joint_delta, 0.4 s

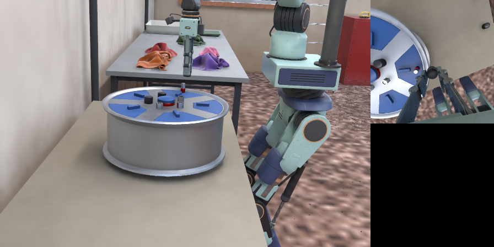R joints -58 28 -60 127 34 44 -16, 397 39 260, 0 -1 -100, -16 -99 1, 28. Torso joints 384. Base. Camera 410 1549 567, -1 -94 -33, -100 -1 5

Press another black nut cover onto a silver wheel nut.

R388521532413483555584472 B500500500
